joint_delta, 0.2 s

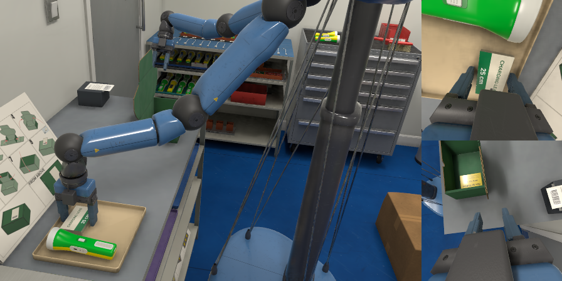R joints 14 54 37 33 -104 -115, 677 -243 188, -8 57 -82, 96 25 7, 44. L joints 42 35 50 0 -85 61, 489 587 18, 0 0 -100, 97 22 0, 73. Torso joints 737. Base. Camera -105 1257 744, 28 -83 -48, -93 -36 7

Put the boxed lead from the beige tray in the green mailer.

R500500499500500500500 L500500500500501500495 B500500500
